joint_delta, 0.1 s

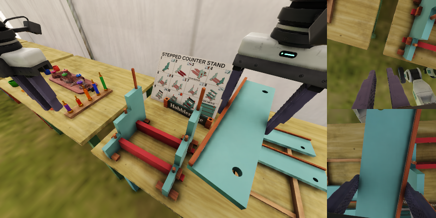R joints 120 45 -86 113 -60 104 -71, 355 -179 322, 0 0 -100, 60 80 0, 90. L joints 106 67 -80 102 -79 113 35, 412 369 283, 0 1 -100, -4 -100 -1, 23. Torso joints 359. Base. Head 3 43. Camera 153 4 533, 72 4 -69, 5 -100 0

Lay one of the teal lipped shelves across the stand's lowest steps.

R513443513462518505437490 L500501500500501500500500 B500500500 E500500
